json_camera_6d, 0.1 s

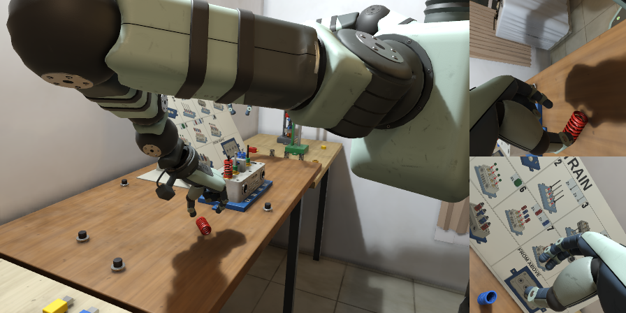R 18 -145 1087, -3 96 27, -95 -11 28, 34, tips 12 16 104, 20 63 105, 5 63 105, -8 34 55. L -57 109 682, -13 81 57, -94 7 -32, 25, tips 13 -13 105, 13 -65 105, 5 -37 62, -8 -34 56. Base. Camera 350, 3 -96 -27
{"right": {"position": [0.018, -0.145, 1.087], "rotation": [-0.301, 0.252, -0.920, -0.953, -0.110, 0.282], "gripper": 0.034, "thumb": [0.012, 0.016, 0.104], "index": [0.020, 0.063, 0.105], "middle": [0.005, 0.063, 0.105], "ring": [-0.008, 0.034, 0.055]}, "left": {"position": [-0.057, 0.109, 0.682], "rotation": [0.300, 0.579, -0.758, -0.945, 0.069, -0.320], "gripper": 0.025, "thumb": [0.013, -0.013, 0.105], "index": [0.013, -0.065, 0.105], "middle": [0.005, -0.037, 0.062], "ring": [-0.008, -0.034, 0.056]}, "base": [0.000, 0.000, 0.000]}

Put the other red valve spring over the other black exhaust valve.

{"right": {"position": [0.018, -0.145, 1.088], "rotation": [-0.301, 0.251, -0.920, -0.953, -0.110, 0.281], "gripper": 0.034, "thumb": [0.012, 0.017, 0.104], "index": [0.020, 0.063, 0.105], "middle": [0.005, 0.063, 0.105], "ring": [-0.008, 0.034, 0.055]}, "left": {"position": [-0.059, 0.113, 0.678], "rotation": [0.260, 0.585, -0.769, -0.958, 0.054, -0.283], "gripper": 0.025, "thumb": [0.013, -0.013, 0.105], "index": [0.013, -0.065, 0.105], "middle": [0.005, -0.037, 0.063], "ring": [-0.008, -0.034, 0.055]}, "base": [0.000, 0.000, 0.000]}
